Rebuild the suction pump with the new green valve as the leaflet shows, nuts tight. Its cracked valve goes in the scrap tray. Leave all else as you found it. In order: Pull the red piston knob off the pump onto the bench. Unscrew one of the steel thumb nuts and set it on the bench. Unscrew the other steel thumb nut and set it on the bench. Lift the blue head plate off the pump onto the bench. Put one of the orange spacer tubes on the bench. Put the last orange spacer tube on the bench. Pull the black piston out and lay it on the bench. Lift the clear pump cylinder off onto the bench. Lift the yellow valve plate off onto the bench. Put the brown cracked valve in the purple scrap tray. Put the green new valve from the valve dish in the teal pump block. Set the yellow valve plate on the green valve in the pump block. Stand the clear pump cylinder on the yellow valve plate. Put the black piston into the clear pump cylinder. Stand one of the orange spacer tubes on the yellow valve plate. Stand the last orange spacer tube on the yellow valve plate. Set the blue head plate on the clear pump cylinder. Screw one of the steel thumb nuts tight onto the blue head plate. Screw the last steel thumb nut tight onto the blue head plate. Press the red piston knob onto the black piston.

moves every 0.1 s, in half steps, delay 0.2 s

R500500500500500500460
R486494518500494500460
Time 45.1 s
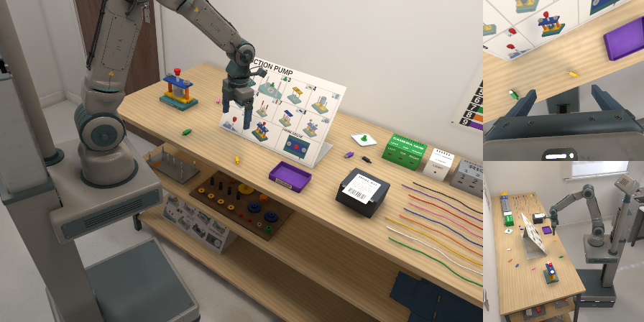C538 R507650495500600500558500418110e443540462

R465482544500486500465
R446472569500478500500
R433468587500470500500
R427470594500468500500
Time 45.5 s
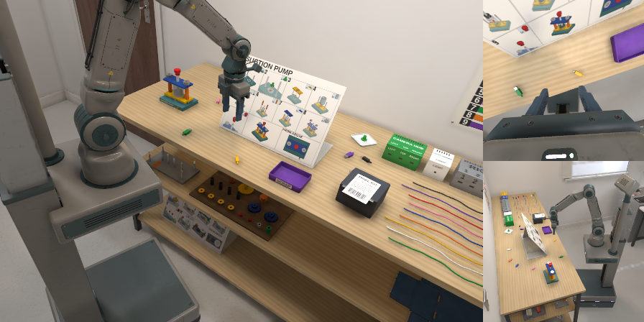C538 R502648501500600500563500423060e441540462

R427470598500468500500
R427472598502468500500
R427476598502466502500
R425480598500468502500
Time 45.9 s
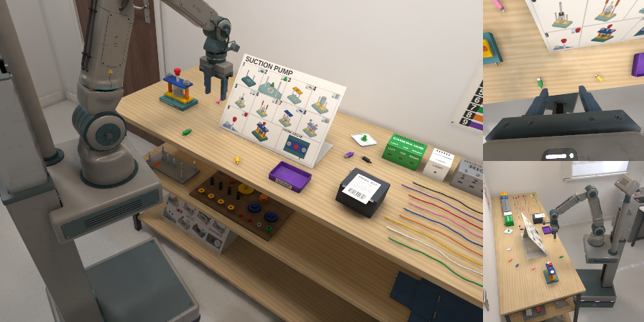C538 R487641522501600499580499440060e435539465

R424484600500474500500
R424486600502478500500
R425488598502482500500
R425492598500484500500
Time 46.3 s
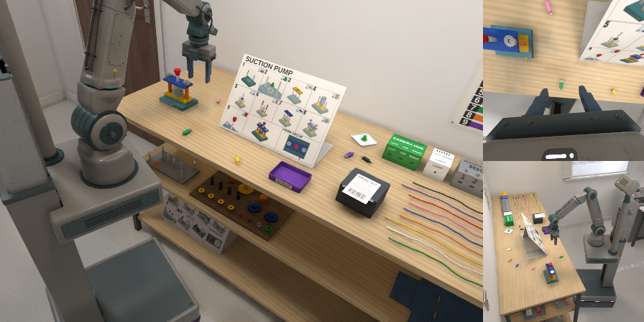C538 R470637543500600500591500458060e434540471

R424496600500484500500
R425498598500482500500
R427500596502484500500
R438502580502488500500
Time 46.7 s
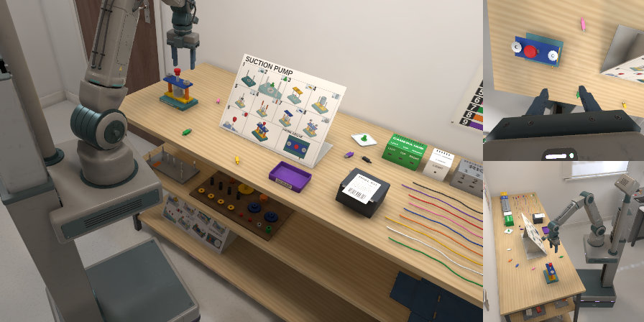C538 R454636565500600499596499470060e435544483

R457502557500490502500
R476500532
R489500514502496500488
R497502506
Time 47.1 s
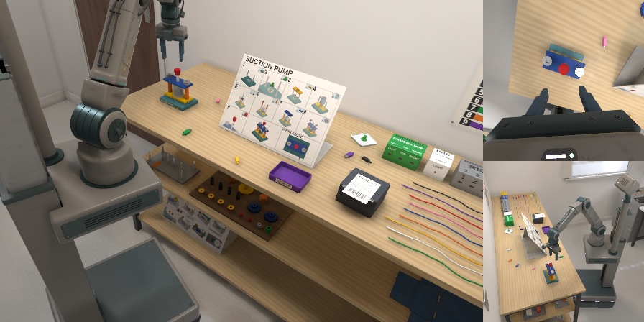C538 R442636580500600499598500479060e434551496

R500500502
hold
hold
R504500503
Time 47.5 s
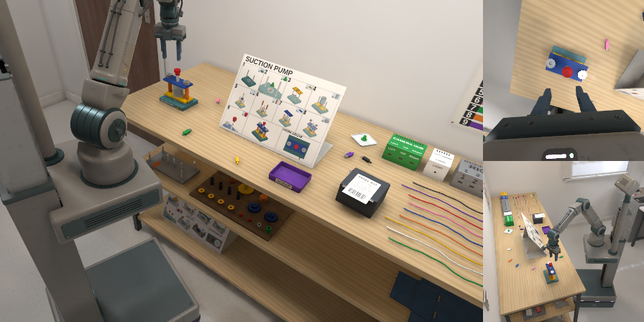C538 R442636582500600500598500480048e434552498

R518510522
R529524540498500502500
R522552533
R508574512
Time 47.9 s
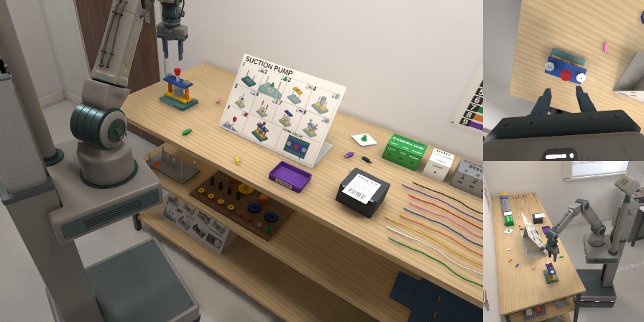C538 R444637585500600500598500480048e435553499

R500566500
R500546498
R500526500
R498512498
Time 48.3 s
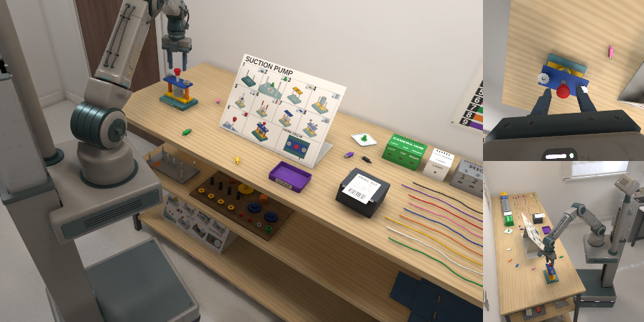C538 R446651588499600499598501480048e438560506

hold
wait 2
R502498500500500500460
R502500500500500500460
R500500500500500500460
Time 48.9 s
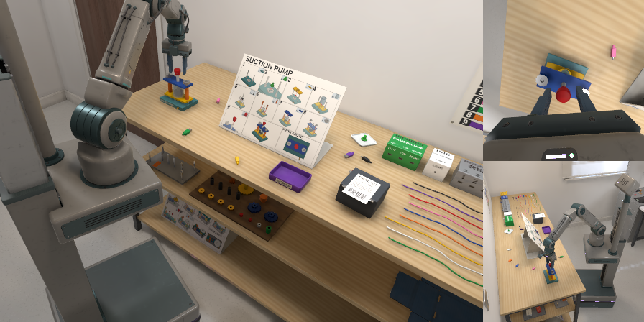C538 R446653587499600499598501480048e438560507

R500500500500500500474
hold
hold
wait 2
R500484500
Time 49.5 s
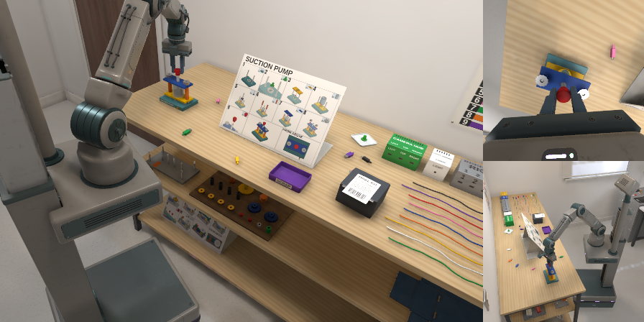C538 R446653587499600499598501480026e438561507

R500468500
R498458498
R498460498
R500470500
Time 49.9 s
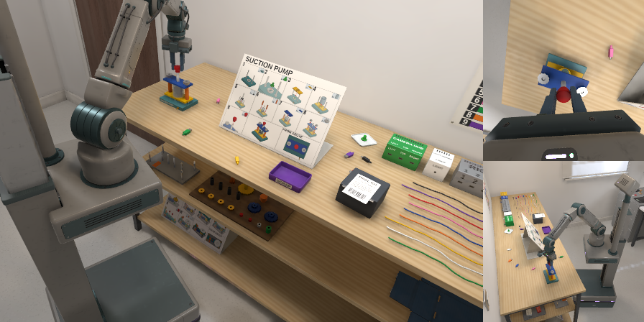C538 R446649587499600499598501480026e438560506

R500480500
R500484500
R500482500
hold
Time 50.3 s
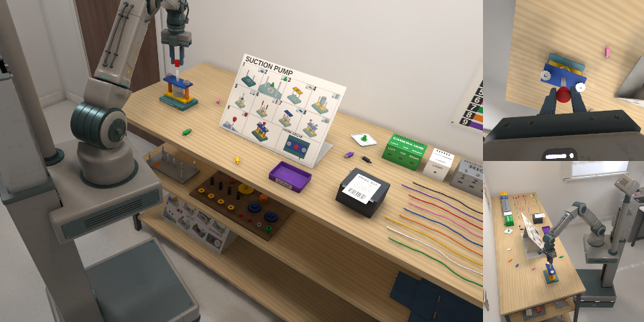C538 R446644587499600499598500480026e437558505

hold
hold
hold
R509502516500530500500
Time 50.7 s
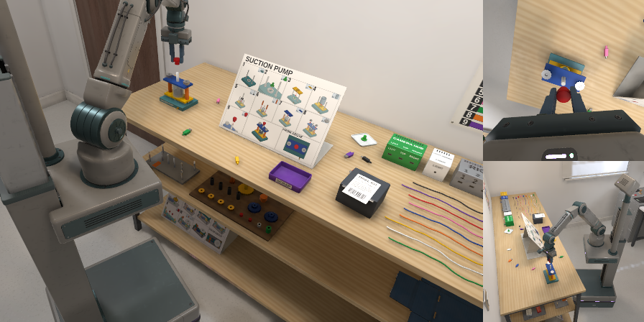C538 R446642588499600499598501480026e437558504

R520510536498562498500
R530536557498576498500
R536562568500578500500
R540576571500582500500
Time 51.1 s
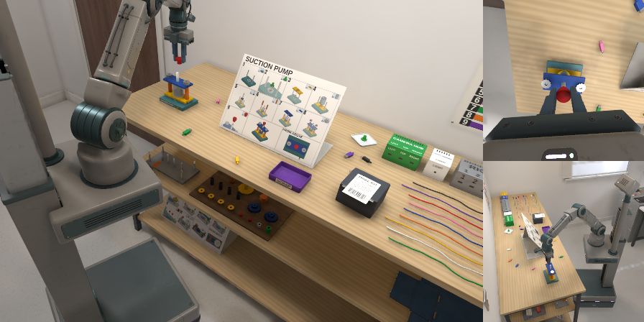C538 R449643593500600498588499452026e436560508

R540580569500588498500
R533586561500592498500
R529594552502592498500
R521600541502584498500
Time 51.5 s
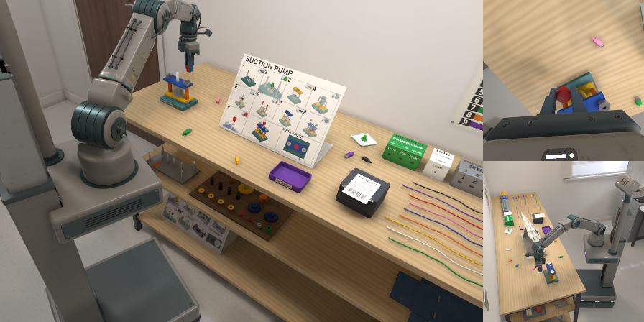C538 R457659607499600498542498409026e437579523

R515598527500574498500
R510580514500556498500
R505556505502538500500
R502530500502520500500
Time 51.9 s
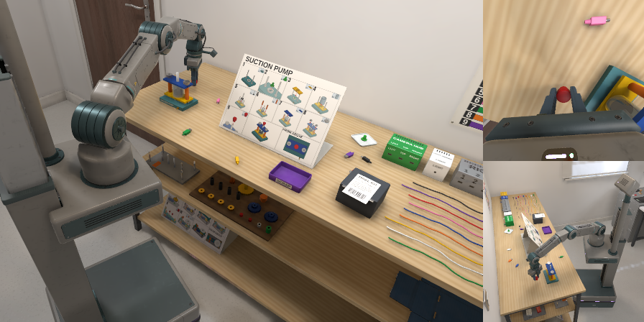C538 R461680615500600498484498401026e437599533

R502516498
R500506500
hold
hold
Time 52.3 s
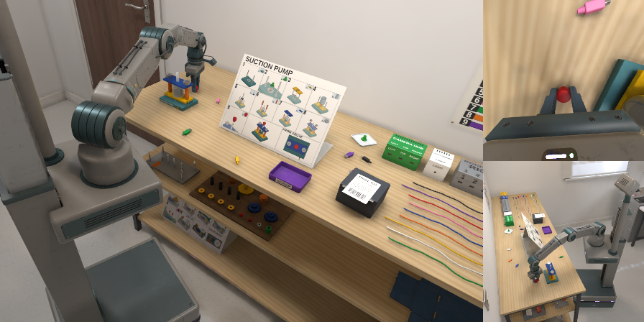C538 R461686615500600499472499404026e437603535

R500502500500500500512
hold
hold
hold
hold
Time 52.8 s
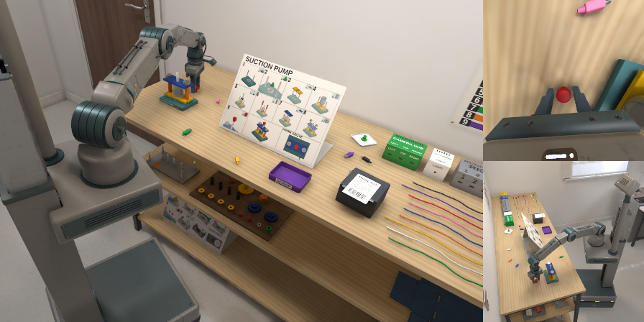C538 R461687615500600499472499404038e437603535

hold
R500474500
R500446500500502500500
R498420498500514500500
R498408491498532500500
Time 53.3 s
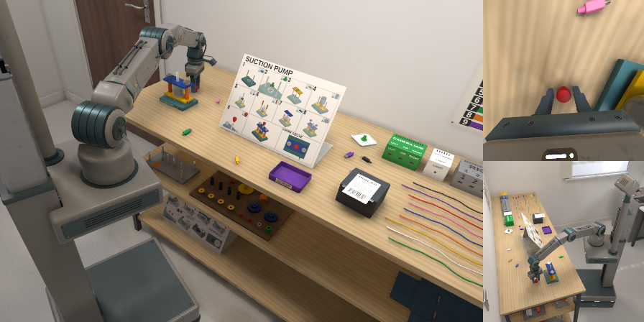C538 R461685615500600499472499404038e437603534

R497406475498564500500
R493416452500592500504
R489434429500602500500
R488448414498602500500
